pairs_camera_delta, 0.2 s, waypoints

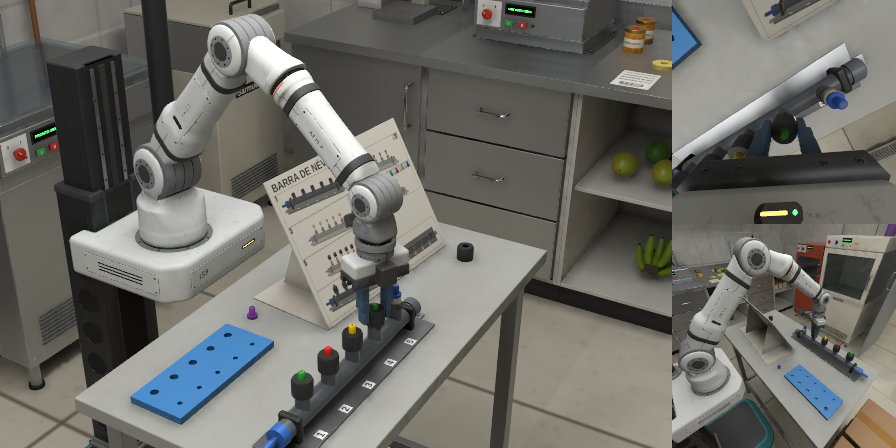R 67 155 1635, 1 89 46, 86 -25 45, 34. Camera 987, -1 -89 -46

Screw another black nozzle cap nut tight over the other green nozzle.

position x=-1 y=+1 z=+0 rotation rx=-0.1 ry=+5.4 rz=+3.2 grip=-10
